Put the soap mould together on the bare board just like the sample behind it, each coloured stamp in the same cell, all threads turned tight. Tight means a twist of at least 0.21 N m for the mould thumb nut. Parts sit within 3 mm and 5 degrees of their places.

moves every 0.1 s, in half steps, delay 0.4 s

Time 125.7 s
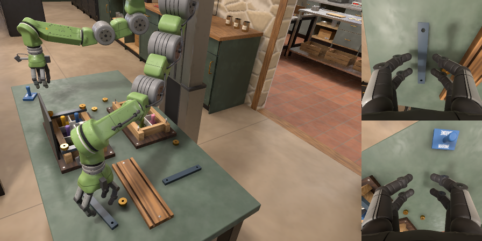C534 R344650531501600500478500598036t519474647i518526647m482526647r482474647e416593563 L451668375500600500569501573042t519529646i518471646m482471646r482529647e482606447

R481510511
R495508504
hold
hold
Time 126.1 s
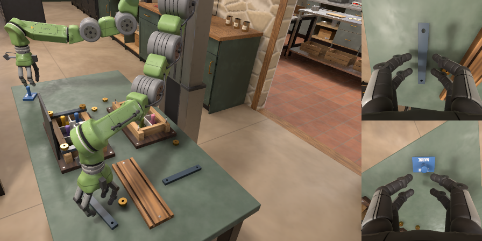C534 R326654541501600500486500599036t519474647i518526647m482526647r482474647e401590563 L451668376500600500569501573042t519529646i518471646m482471646r482529647e482606447

hold
hold
hold
hold
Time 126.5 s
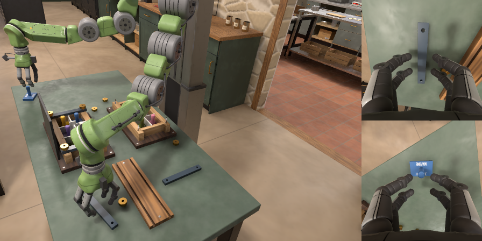C534 R325655542500600500487500599036t519474647i518526647m482526647r482474647e399590563 L451668376500600500569501573042t519529646i518471646m482471646r482529647e482606447

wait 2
R504506501t500502499i500497499m500498499r500502499 L502504504t500496500i500504500m500504500r500495500
R506514502501500498500t500507498i500491498m500491498r500509498 L501510506501500498500t500494499i500509498m500509498r500490498
R506526502t500503500i500497500m500497500r500502500 L501518506t500499500i500502500m500502500r500498500
R503530502t500504499i500495499m500495499r500505499 L501524503t500496499i500506499m500506499r500494499
R503528502t500509497i500488496m500488496r500512496 L502522504t500488497i500515496m500515496r500485496
R501518503t500502500i500498500m500499500r500501500 L502514501t500498500i500503500m500503500r500497500
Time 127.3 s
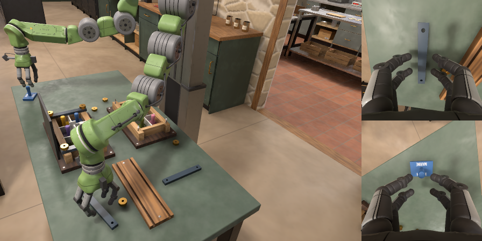C534 R325655542500600500487500599035t519475647i518526647m482526647r482475647e399591563 L451668376500600500569501573041t519528646i518471646m482472646r482529647e482606447

R501508503499498502500t500502501i500498501m500498501r500502501 Lt500491498i500513496m500513496r500487496
Rt500495502i500505502m500501503r500499503 Lt500502501i500499501m500499501r500500501
R502500501 Lt500497500i500504500m500504500r500495500
Rm500496501r500504501 Lr500495499
